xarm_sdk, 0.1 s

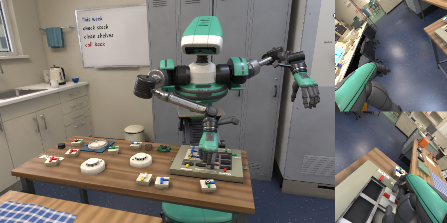R 550 -27 824, 3 0 -100, 97 -24 3, 21, tips 17 21 106, 17 71 107, 7 43 73, -10 41 63, -22 40 57. L 374 401 1035, 0 1 -100, -100 1 0, 96, tips 15 12 123, 21 -106 124, 4 -106 125, -13 -107 122, -28 -104 102. Base. Camera 1335 -193 1287, -96 -1 -28, 0 100 -3
right.set_servo_cartesian([549.9, -27.2, 823.6, 178.2, -0.6, 76.0])
right.set_gripper_position(189)
right.move_thumb(16.7, 20.5, 105.8)
right.move_index(17.0, 70.6, 107.2)
right.move_middle(6.6, 43.3, 72.5)
right.move_ring(-10.0, 40.8, 62.5)
right.move_little(-21.7, 39.6, 56.6)
left.set_servo_cartesian([373.8, 401.2, 1035.0, -179.9, 0.5, -90.3])
left.set_gripper_position(850)
left.move_thumb(15.1, 12.0, 123.1)
left.move_index(21.1, -105.7, 124.2)
left.move_middle(4.0, -106.2, 125.3)
left.move_ring(-12.5, -106.9, 121.5)
left.move_little(-28.1, -104.4, 102.2)
base.move(0.0, 0.0, 0.0)

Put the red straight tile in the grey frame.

right.set_servo_cartesian([550.0, -27.1, 826.2, 178.1, -0.6, 76.0])
right.set_gripper_position(135)
right.move_thumb(17.1, 26.2, 105.3)
right.move_index(17.4, 66.1, 105.7)
right.move_middle(6.6, 43.3, 71.4)
right.move_ring(-10.0, 40.4, 63.4)
right.move_little(-20.8, 39.6, 57.0)
left.set_servo_cartesian([374.1, 401.1, 1034.9, -179.9, 0.5, -90.3])
base.move(0.0, 0.1, 0.0)
